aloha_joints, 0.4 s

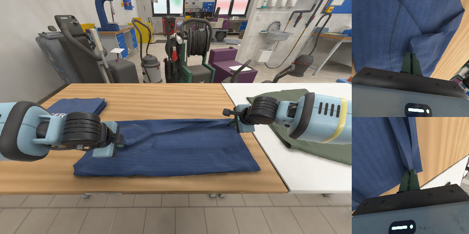R joints 126 52 -106 105 59 -59 -27, 621 -276 29, 55 0 -83, 83 3 55, 3. L joints 134 53 -112 128 -118 71 -7, 496 224 38, 44 0 -90, 90 3 44, 3. Torso joints 349. Base. Head 0 42. Camera 217 0 436, 74 0 -67, 0 -100 0
[2.333, 0.927, -1.946, 2.238, -2.052, 1.239, -0.116, 0.03, 2.193, 0.911, -1.847, 1.837, 1.027, -1.036, -0.475, 0.03, 0.349, 0.000, 0.000, 0.000, -0.001, 0.733]

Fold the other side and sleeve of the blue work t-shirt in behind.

[2.325, 0.932, -1.951, 2.255, -2.079, 1.240, -0.097, 0.01, 2.188, 0.917, -1.847, 1.851, 1.000, -1.032, -0.457, 0.00, 0.349, 0.000, 0.000, 0.000, -0.002, 0.734]
